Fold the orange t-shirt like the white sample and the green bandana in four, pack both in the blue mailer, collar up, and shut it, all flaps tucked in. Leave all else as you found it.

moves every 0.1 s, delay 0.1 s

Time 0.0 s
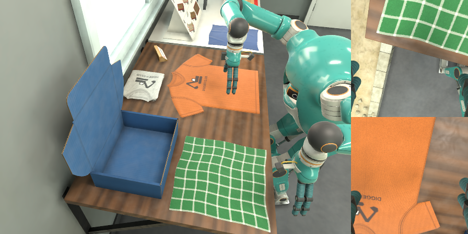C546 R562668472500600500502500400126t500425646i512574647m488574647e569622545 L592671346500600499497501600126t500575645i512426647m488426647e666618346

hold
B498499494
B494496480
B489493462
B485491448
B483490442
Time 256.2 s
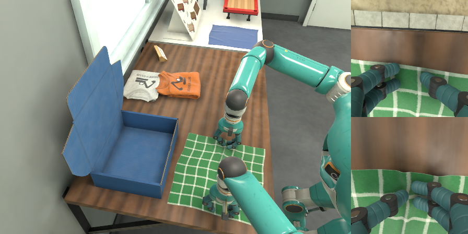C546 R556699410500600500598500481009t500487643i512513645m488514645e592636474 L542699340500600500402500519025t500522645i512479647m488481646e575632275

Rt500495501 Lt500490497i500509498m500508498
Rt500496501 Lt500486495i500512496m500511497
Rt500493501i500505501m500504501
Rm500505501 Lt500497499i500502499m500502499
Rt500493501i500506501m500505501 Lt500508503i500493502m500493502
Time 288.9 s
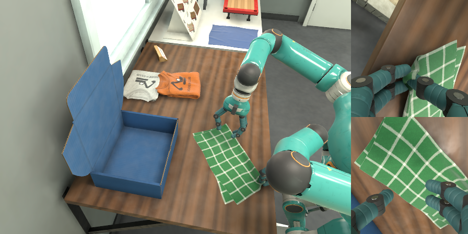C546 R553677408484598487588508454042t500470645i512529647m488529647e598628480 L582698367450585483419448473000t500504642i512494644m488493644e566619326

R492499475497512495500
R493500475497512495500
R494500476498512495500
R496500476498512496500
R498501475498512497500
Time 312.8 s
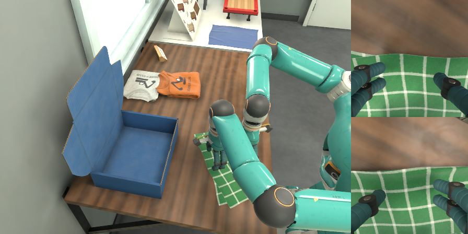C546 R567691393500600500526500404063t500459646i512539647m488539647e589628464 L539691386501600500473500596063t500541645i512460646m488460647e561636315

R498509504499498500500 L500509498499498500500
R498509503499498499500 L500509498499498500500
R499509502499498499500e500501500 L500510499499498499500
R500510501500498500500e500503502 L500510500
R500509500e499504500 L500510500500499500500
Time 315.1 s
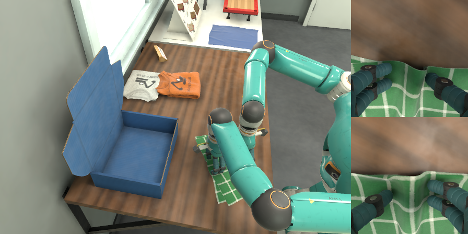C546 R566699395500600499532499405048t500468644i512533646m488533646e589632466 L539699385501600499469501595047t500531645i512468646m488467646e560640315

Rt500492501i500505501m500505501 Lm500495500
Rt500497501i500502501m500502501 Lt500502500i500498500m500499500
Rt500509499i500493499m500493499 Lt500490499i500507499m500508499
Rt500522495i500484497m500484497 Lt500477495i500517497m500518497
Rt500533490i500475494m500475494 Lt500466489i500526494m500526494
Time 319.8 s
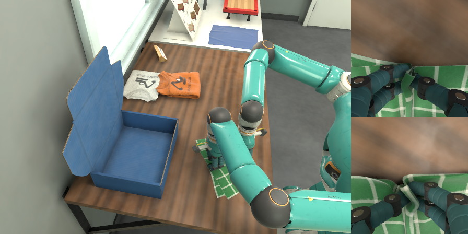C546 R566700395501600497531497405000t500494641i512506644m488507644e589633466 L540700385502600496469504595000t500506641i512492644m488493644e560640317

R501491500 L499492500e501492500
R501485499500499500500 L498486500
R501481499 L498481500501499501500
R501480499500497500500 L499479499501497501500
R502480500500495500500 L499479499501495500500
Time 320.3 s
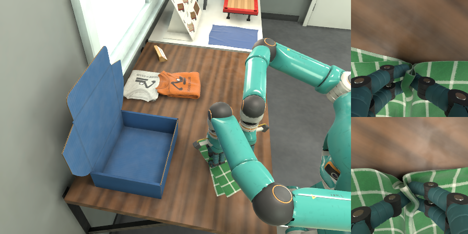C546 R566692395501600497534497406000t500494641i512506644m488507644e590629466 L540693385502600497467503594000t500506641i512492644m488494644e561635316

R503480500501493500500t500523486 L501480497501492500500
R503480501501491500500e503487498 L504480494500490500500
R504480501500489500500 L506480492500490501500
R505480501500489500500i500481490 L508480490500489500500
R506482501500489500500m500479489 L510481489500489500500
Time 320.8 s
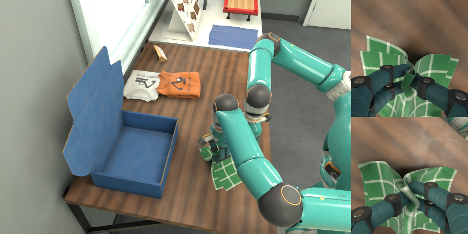C546 R567682395501600498547498412000t500495641i512507644m488507644e591624466 L542683383502600499453502588000t500506641i512492644m488494644e562631314

R506483501501489500500t500523485 L511483488500489500500
R507485500501489500500 L512485488500489500500
R507487500500490500500 L511486489500489500500
R506488500500490500500 L511487489500489500500
R506489499500489500500 L512488489500489500500
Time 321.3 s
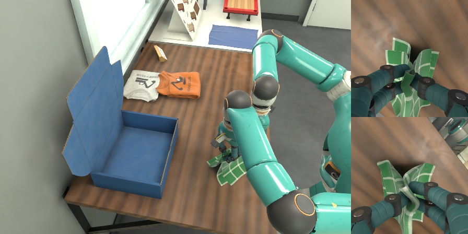C546 R571674395501600499565499424000t500495641i512507644m488507644e592621466 L549674377502600499435502576000t500506641i512492644m488494644e564625306

R506490498501489500500 L513489489500489500500
R507490498501489500500 L513489490500489500500
R507490497500489500500 L513490490500489500500
R507491497500490500500e502493498 L514490490500489500500
R507492497500490500500 L515490489500489500500
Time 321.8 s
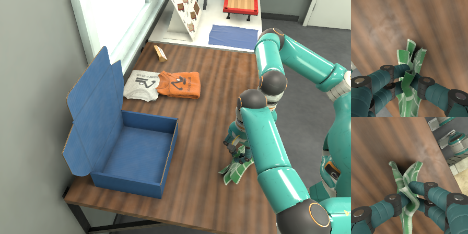C546 R574669394501600499578499437000t500495641i512507644m488507644e592620465 L556670372502600500423501563000t500506641i512492644m488494644e566622301

R507492496500490500500 L516491489500489500500
R507492496500489500500 L516492489500489500500
R507493496500489500500 L516493490500489500500
R508494495500490500500 L517493490500490500500
R508494495500490500500 L517494489499490500500e508490489
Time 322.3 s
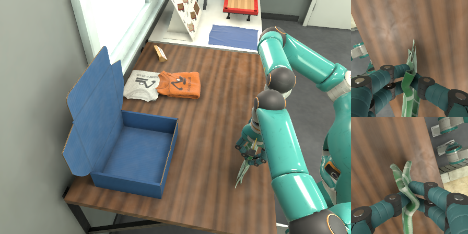C546 R578664391500600499589499455000t500495641i512507644m488507644e593617463 L565665366501600501411500545000t500506641i512493644m488494644e570618293

R507495495501489500500 L517495489499489499500
R507496495501489500500 L516495489500489499500
R507496494500490499500 L516496489500490499500
R507497493499491499500 L515496489500490499500
R506498494499492498500 L513497490499491498500
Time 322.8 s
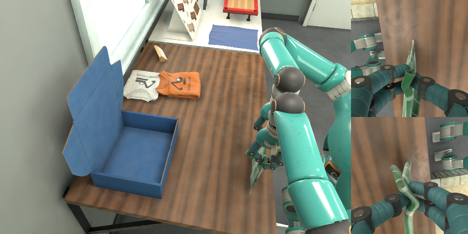C546 R582662388501600500596499471000t500495641i512507644m488507644e592617461 L573663361501600500404501529000t500506641i512493644m488494644e573615288

R505499495500493498500 L511498492499493498500
R503499496500495499500 L508499494499495498500
R502499497500497499500 L505500495
L503500497500499499500
R501501500
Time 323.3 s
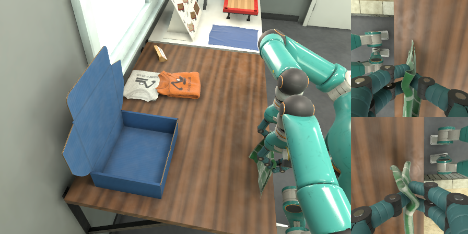C546 R584661386503600500598497481000t500495641i512507644m488507644e591617458 L578662358504600500402504519000t500506641i512493644m488494644e576614285

R500501501500500500500
hold
hold
hold
hold
hold
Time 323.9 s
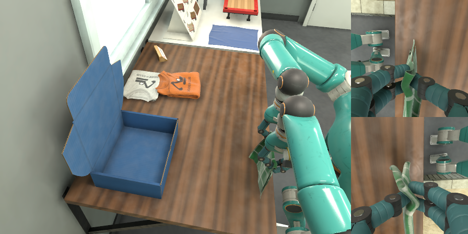C546 R584661386503600500598497482000t500495641i512507644m488507644e590617458 L578662358504600500402504519000t500506641i512493644m488494644e576614285

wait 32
R500501501499500497500 L499501499499500498500
R499502501499500494500 L499502500499500495500
R498503501499501492500e499504501 L498503500498500492500
R499504501499501491500 L498504499498500491500
R499503501498500491500 L499504500498500490500
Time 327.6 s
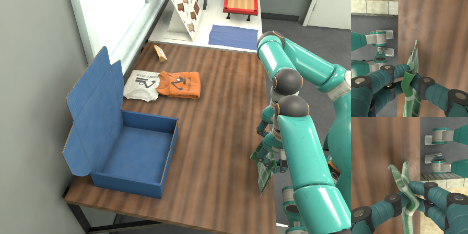C546 R584662386511599498598489482000t500495641i512507644m488507644e590619458 L578662358511599499402511518000t500506641i512493644m488494644e575615286

R499503501498500491500 L499503500498500490500
R498504501498501490500 L498504500498500490500
R498504501498501490500 L498504500498501491500
R499503501499500492500 L499503500498501492500
R498503501499500494500 L498503500499500493500e498501503
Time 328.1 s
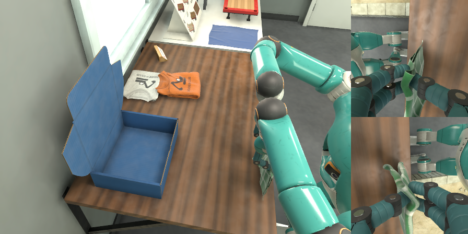C546 R584664386528596494594472482000t500495641i512507644m488507644e588624458 L578664358529596495406529518000t500506641i512493644m488494644e572619288

R494504502499500495500 L494504501499500495500
R487506503 L487505502
R481508504500501498500 L481508503499500498500
R478510505500501497500 L478510504500500498500
R477511505500500497500 L478511504500500497500
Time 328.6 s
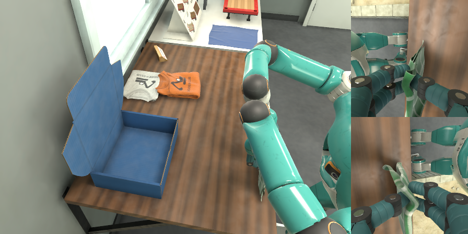C546 R578667387536593493592464483000t500495641i512507644m488507644e586629457 L572667359537593493409538517000t500506641i512493644m488494644e569622292

R478511504500500497500e497508495 L478511504499500497500
R478512505e497505494 L478512504
R479513505500500499500 L479513504500500499500
R480514504500500499500 L480514504500500499500
R480515504 L480515503
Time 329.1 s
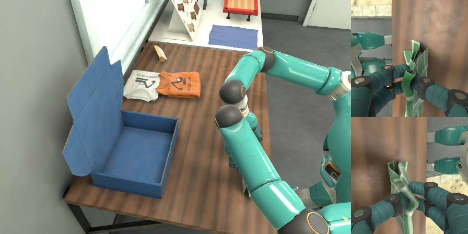C546 R568672389540591493590459483000t500495641i512507644m488507644e584632454 L562673361541591493411542517000t500506641i512493644m488494644e566626297

R480515504 L481515503
R481516504500500500500 L482516504500500500500
R481517504 L482516504
R482517504500501500500 L481516503500500500500
R482516504500501499500 L481516503
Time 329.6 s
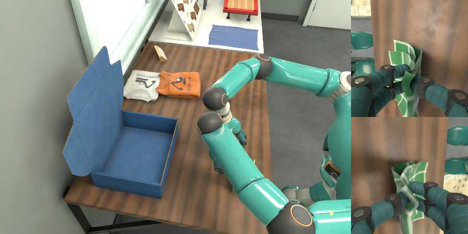C546 R557680391541591493589458483000t500495641i512507644m488507644e582638450 L552681363542590493411543517000t500506641i512493644m488494644e563631303

R482516504 L482517504500500500500
R482517503 L483517503500500499500
R482517503500500500500e499505488 L483518503
R482517503 L482517504
R481515504 L482516504500500500500
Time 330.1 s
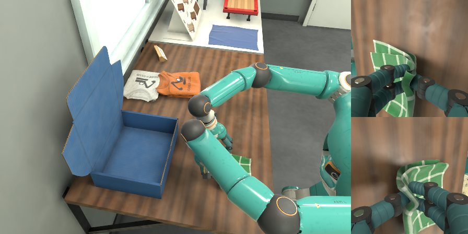C546 R547690393543590492588457483000t500495641i512507644m488507644e581642443 L542690365544590493412544517000t500506641i512493644m488494644e561637310

R481514504500500500500 L481514503
R480512503 L480512504
R482509503 L482509504
R485506503 L486506503
R491503502 L492503501
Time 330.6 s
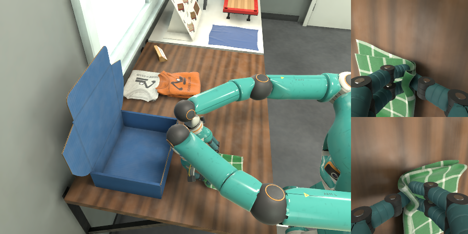C546 R537696395543590492588456483000t500495641i512507644m488507644e580646430 L532697367544589493412545517000t500506641i512493644m488494644e560642320

L497501500
hold
hold
hold
Rt500520488i500483492m500481491 Lt500479487i500518491m500517491
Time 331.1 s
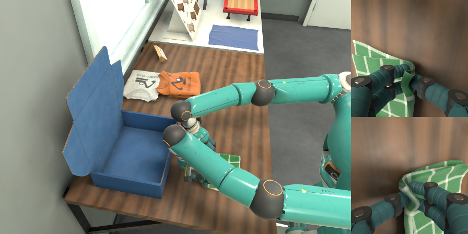C546 R535697395543590492588456483000t500495641i512507644m488507644e580646424 L530698367544590493412544517000t500506641i512493644m488494644e560643323

Rt500517491i500486494m500484493 Lt500482490i500515493m500514493
Rt500515492i500487494m500486494 Lt500484492i500514494m500513494
Rt500509496i500493497m500492497 Lt500490496i500508497m500507497
R501500500t500496501i500503500m500502500 Lt500503501i500498500m500497500
R502499500t500490503i500509502m500508502 L501499500t500510503i500493502m500491502
R503499500t500487503i500511502m500511501 L502499500t500514503i500490502m500489502
R503499499t500488503i500510502m500510502 L503499500t500512503i500491502m500490502
R502499499t500493501m500507501 L503499500t500507501i500493501m500493501
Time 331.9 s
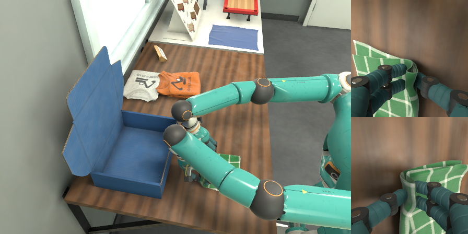C546 R536697395543590492588457483013t500484645i512515646m488515646e580646428 L530698367544590493412544517014t500516645i512485646m488485646e560642322

R502499499t500496500i500504500m500504500 L503499499t500504500
R503499500t500495500i500505500m500505500 L503499499t500506500i500495500m500495500
R503499500 L502499500
R502499500 L502499500
R501499499t500499500
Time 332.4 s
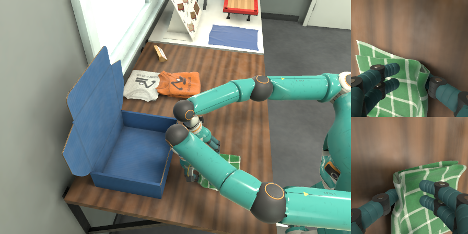C546 R537696395543590492588457483028t500477646i512522647m488522647e580646430 L532697367544590493412544517028t500523645i512478647m488478647e560642320

R499499500 L499499500
R496499501500500502500 L496499501500500502500
R492498501501500505500t500499500i500501500m500501500 L492498501500500504500t500501500i500499500m500499500
R488494502501500508500 L488495502501500508500
R487490502502499510500t500497500i500503500m500503500 L487490503502500511500t500502500i500497500m500497500
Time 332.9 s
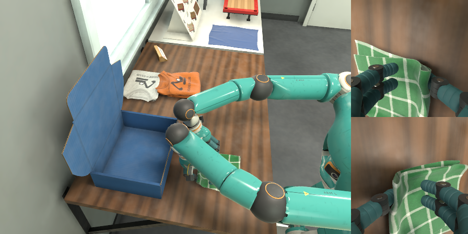C546 R536696395540591492590460482030t500476646i512523647m488523647e580645430 L530697367541591493411542517031t500525645i512477647m488477647e560641321

R490485502502500512500t500498500 L490485502503500512500
R494482501502500512500t500496500i500504500m500504500e502480521 L494481501503500512500t500503500i500496500m500496500
R497479501502500512500e504480523 L497479500502500512500
R499480501502500512500t500496500i500504500m500504500e504483522 L499480500502500512500t500504500i500496500m500496500e505481482
R501484502502500512500 L501484501503500512500
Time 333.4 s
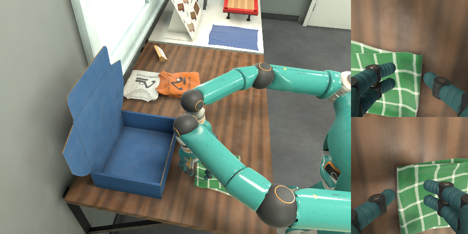C546 R531688396520598496596480482038t500471646i512527647m488527647e581637439 L525688368521598496404521518038t500528645i512473647m488473647e561634314

R504487502502500512500t500496500i500504500m500504500 L504486502503500512500t500504500i500496500m500496500
R508490504502500512500 L508490503502499512500t500503500
R510490507502499512500t500496500i500504500m500504500 L511490506502499512500t500504500i500495500m500496500
R513491510502499512500 L514491508503500512500
R517492512502500512500t500496500i500505500m500505500 L517492509503500512500t500505500i500495500m500495500
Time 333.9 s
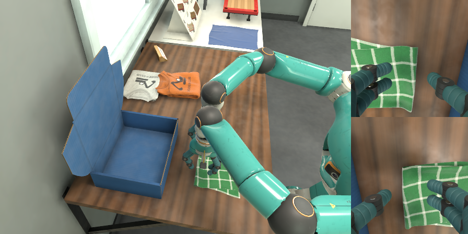C546 R533681398496600501598504482048t500467646i512532647m488532647e584630452 L527681370497600501402497518048t500533645i512468647m488468647e564626304

R520493513502500512500 L520492510502499512500
R522494514502499511500t500496500i500505500m500505500e515488528 L522494512502499511500t500504500i500496500m500495500
R524496515502499511500i500503500 L524496512502500511500m500497500
R524498515502500510500t500497500i500503500 L524497511502500510500t500503500i500497500m500497500
R519499511502500507500 L519499508502500507500t500502500
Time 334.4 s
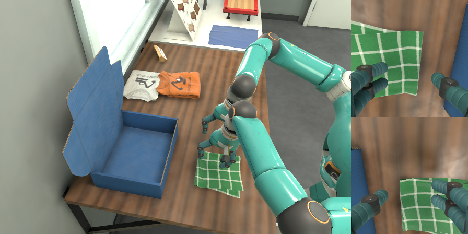C546 R543677405474596504595527483058t500462646i512537647m488537647e592624469 L538678375475597505405474516059t500538645i512463647m488463647e567621300

R512500507501500504500 L512500506501500504500
L505500502500500502500
R501501501
R500500500
hold
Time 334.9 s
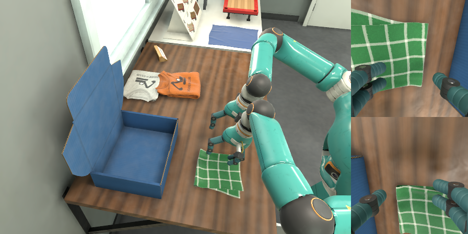C546 R549677409466594506593534484061t500460646i512539647m488538647e596624474 L543677378467594506407466516062t500540645i512461647m488461647e567620301

hold
B501498500
B501495500
B502491500
B503488500
B504485499
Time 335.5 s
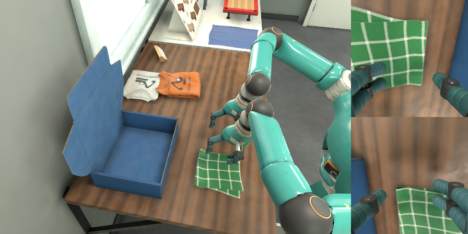C546 R549677410467594506593534484061t500460646i512539647m488538647e595624476 L543677380467594506407467516062t500540645i512461647m488461647e567620303

B505482499
B505479499
B506476500
L500500501 B507473500
B507471499
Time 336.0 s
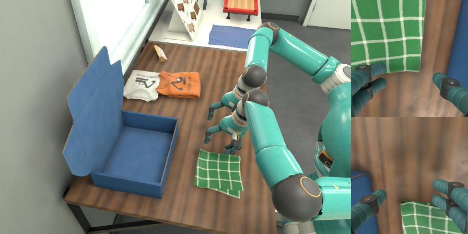C546 R548677421467594506593534484061t500460646i512539647m488538647e595624487 L542677391467594506407467516062t500540645i512461647m488461647e566620314

B508469499
B508467499
B509465499
B509464499
B509463499
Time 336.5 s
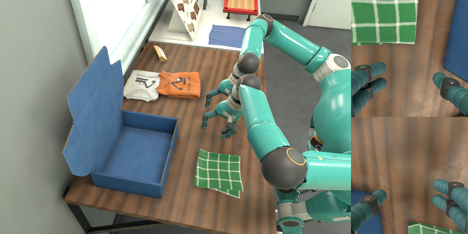C546 R547677439467594506593534483061t500460646i512539647m488538647e594624505 L541677409467594506407467516062t500540645i512461647m488461647e565620332

B509462499
B510461499
B510461499
B510461499
B510461499
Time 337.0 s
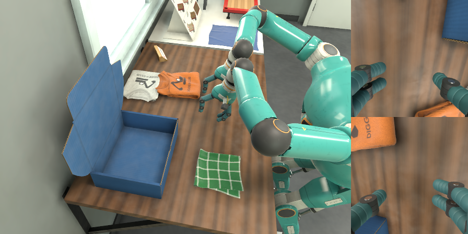C546 R545677461467594506592534483061t500460646i512539647m488538647e593624526 L540677431467594506407467517062t500540645i512461647m488461647e563620354

B510461499
B510461499
B509463499
B509464499
B509466499
